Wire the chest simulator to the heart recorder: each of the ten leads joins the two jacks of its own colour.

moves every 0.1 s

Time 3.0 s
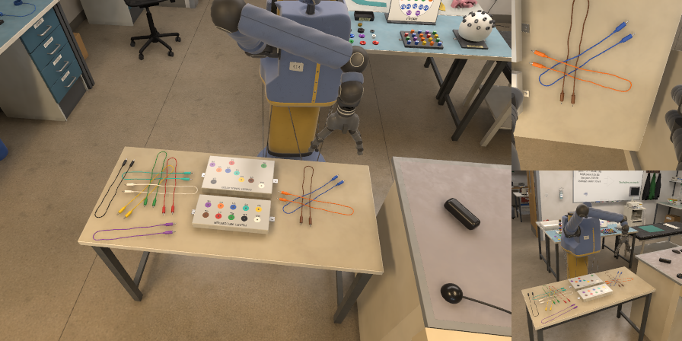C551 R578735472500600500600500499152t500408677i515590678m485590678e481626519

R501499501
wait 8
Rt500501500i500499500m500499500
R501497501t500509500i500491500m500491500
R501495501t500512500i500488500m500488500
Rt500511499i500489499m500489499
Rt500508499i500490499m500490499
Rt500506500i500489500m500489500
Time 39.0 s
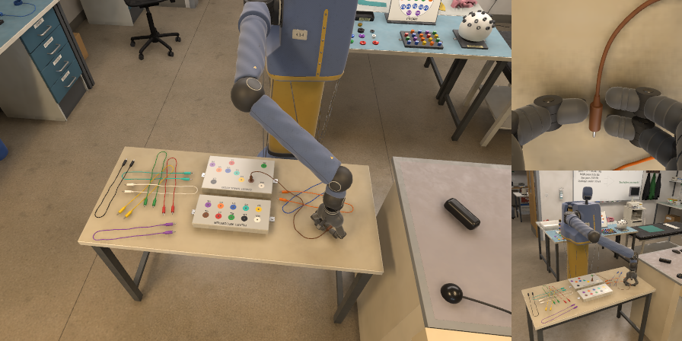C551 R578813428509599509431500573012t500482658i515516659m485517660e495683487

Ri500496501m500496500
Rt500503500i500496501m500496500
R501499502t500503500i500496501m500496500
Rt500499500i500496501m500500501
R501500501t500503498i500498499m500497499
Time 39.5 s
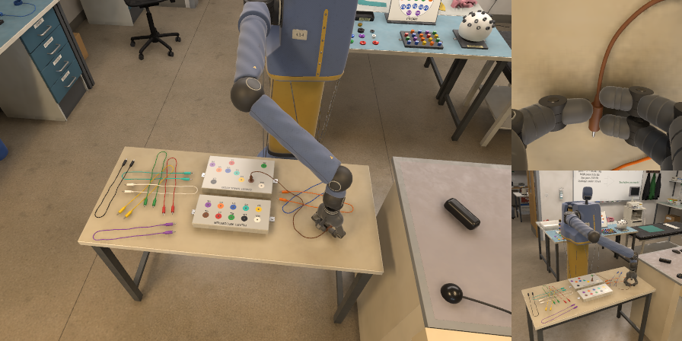C551 R578813428509599508431500573006t500485659i515512660m485514660e495683487

hold
R501500501
hold
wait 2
R501498501
R501497501
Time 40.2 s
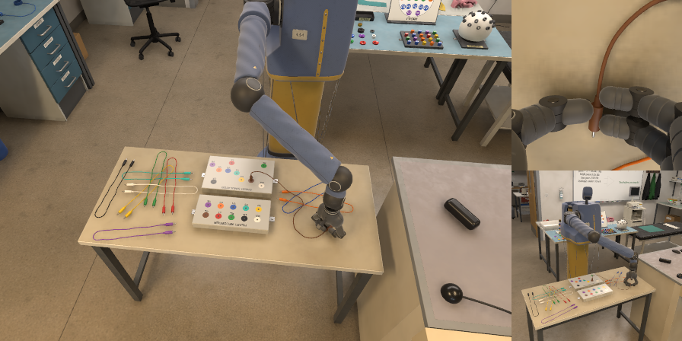C551 R578813428509599509431500573005t500485658i515512659m485513660e495683487

R501493501
R500488501
R501482501t500503499
R501477501i500497499m500497498
R501480501t500504498
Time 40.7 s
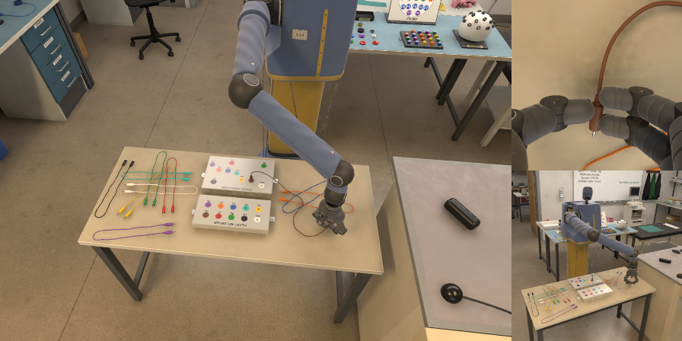C551 R578805428509599508431500573004t500486658i515511659m485513660e493679487

R500489501i500496499m500496498
Rt500505497m500495498
R501499501i500496498
Rt500506497
R501490501t500507497i500495498m500494498
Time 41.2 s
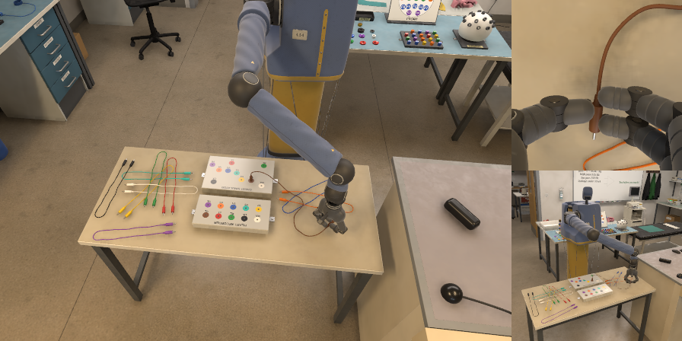C551 R578804429509599509431500573003t500486658i515510660m485513660e493677487

R501473501t500507496m500494497
R495457502
R483449505t500508495i500494496m500492496
R470448508500504500500
R458452511500509499500t500509495i500493496m500491496e448472511
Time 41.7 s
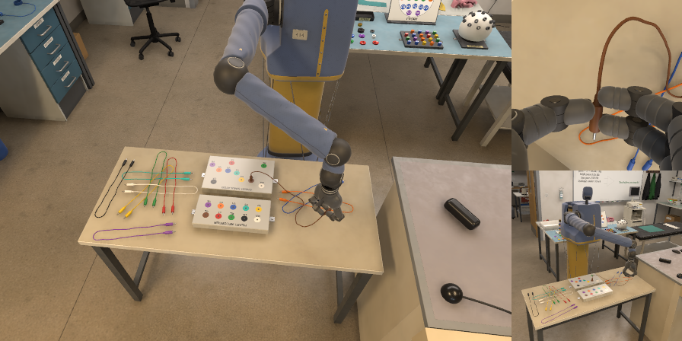C551 R571784430509599507433501574003t500486659i515510660m485513660e482665489

R450458513500515498500t500510494
R448460513501521497500i500492496
R447463514501528496500t500511493m500490495e432488525
R448463513501533494500i500491495e430491530
R449464514502536493500t500512493m500489495e429496535
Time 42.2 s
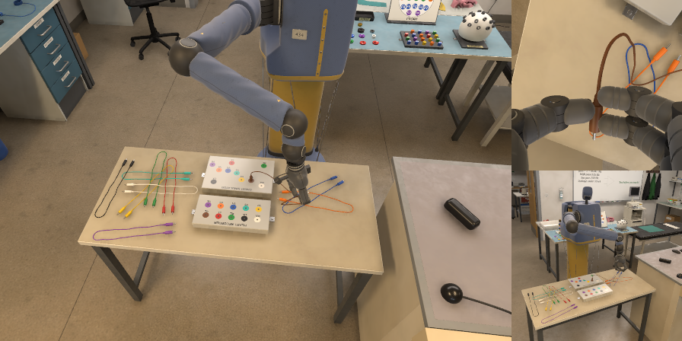C551 R541761437519598500476505597002t500486659i515510660m485513660e445655501

R450464513504539491500
R451466513505541490500t500513492i500490494m500489494
R453467512507542489500
R455468512508543487500t500514491i500489494m500488493
R456469512509543486500e446511549
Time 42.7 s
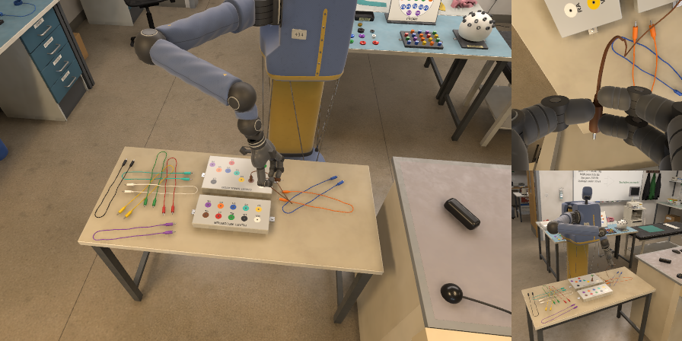C551 R518746442533594490543494590002t500487659i515510660m485512660e410659523

R456472512510542485500e451512550
R457475512512541484500t500515490i500488493m500486493e454514551
R455481512513540483500e459517552
R454486511514539482500t500516489i500487492m500486492e461518554
R453491513516538481500e463517556
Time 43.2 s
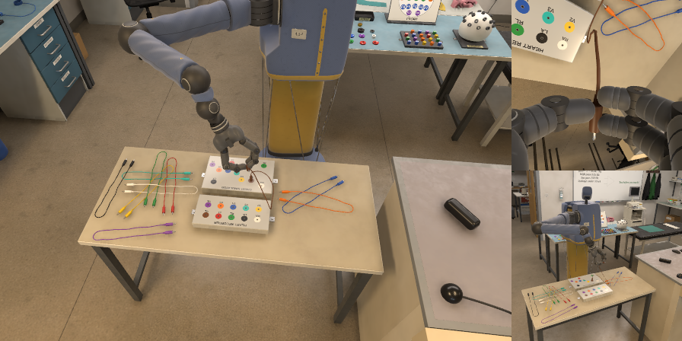C551 R492734448549584478586456526002t500487659i515510660m485512661e386665551

R453495512516537480500t500517489m500485492
R452499513517537479500
R452500513519536478500t500518488i500486491m500484491
R451502513520534477500
R450503513520533476500t500519487i500485491m500483490
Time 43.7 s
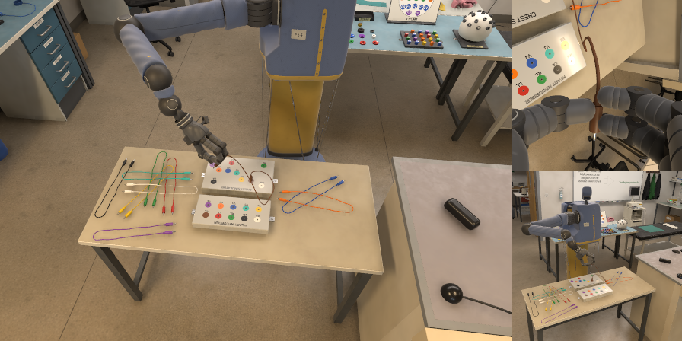C551 R466734454562572468556431455002t500487659i515510660m485512661e372673580

R448502514521532475500e484505555
R446502514523530474500e489501550
R444502514523528474500t500520486i500484490m500482490
R441505515524527474500
R439503516524525474500t500521485i500483489m500481489
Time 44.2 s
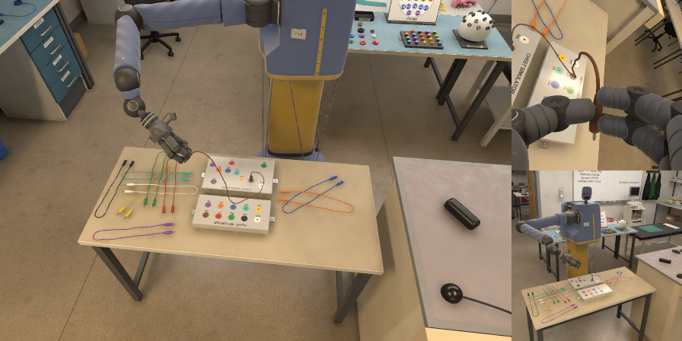C551 R439735460571557460496446416002t500487659i515510660m485512661e366675606

R438502516523522475500
R440507514521519477500t500522484i500482489
R445518510518515480500
R463531502515511484500t500523483i500482488m500480488
R495542490511508488500
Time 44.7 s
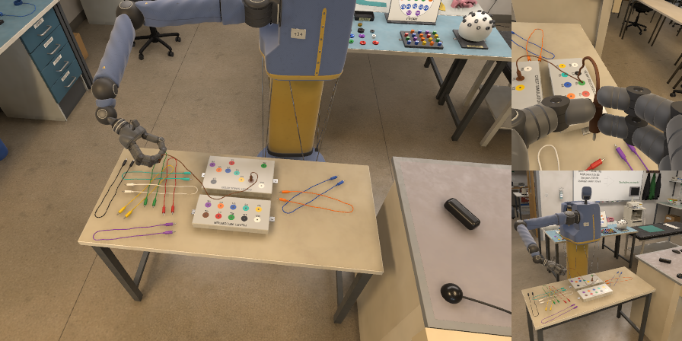C551 R409745464578543455454492412002t500487659i515510661m485512661e365675616

R524549481507506493500
R538550478503503497500t500524482i500481487m500479487
R543544477499499497500e507520462
R547532474496493492500
R550522470493489487500
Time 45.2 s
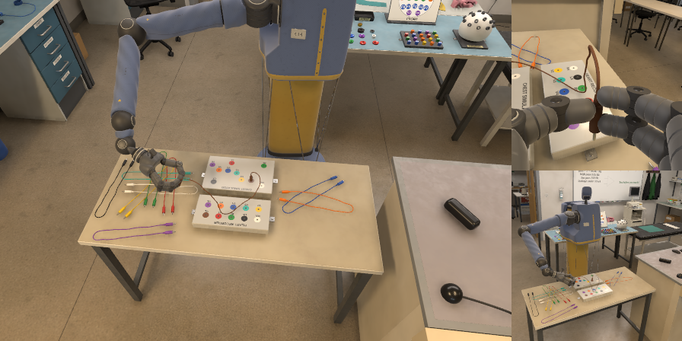C551 R429767452585533459456500410001t500487659i515510661m485512661e368685598

R551524470493489486500
R547529473494491488500
R538536479495494491500
R526540487496496493500
R513537495
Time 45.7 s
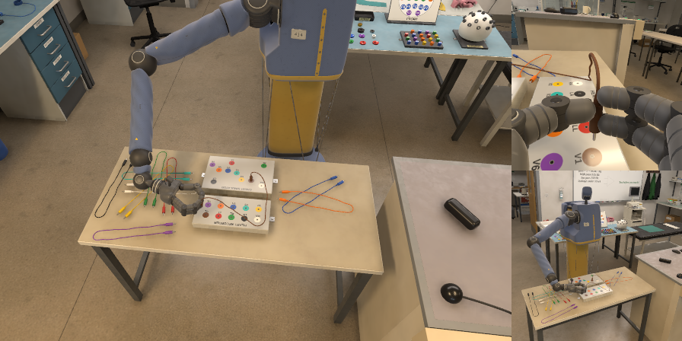C551 R448785440594514470469499405001t500487659i515510661m485512661e379707574

R504527499
R500512501
R502502501
hold
hold
